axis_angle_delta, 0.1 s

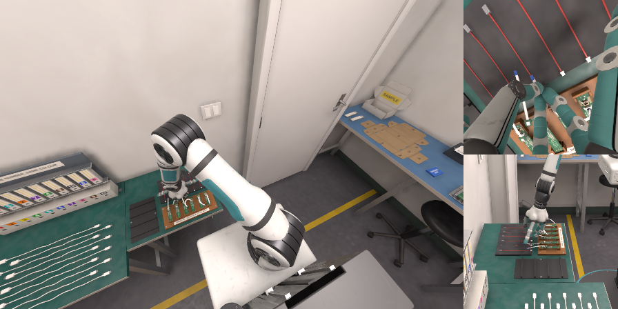R 524 262 842, 24 1 -97, -97 -4 -24, 3, tips 0 -8 146, 111 -36 131, 6 7 147, -7 8 147, -113 -37 129. Base. Camera 13 158 1731, 58 -26 -77, -40 -92 0

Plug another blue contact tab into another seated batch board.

position: -0.1 0.1 0.4; gripper: 0.0; thumb: 0.0 0.5 0.0; index: 0.2 -0.1 -0.2; middle: -0.6 -0.6 0.0; ring: 0.5 -0.5 0.1; little: -0.1 0.0 0.0
base: 0.0 0.0 0.0
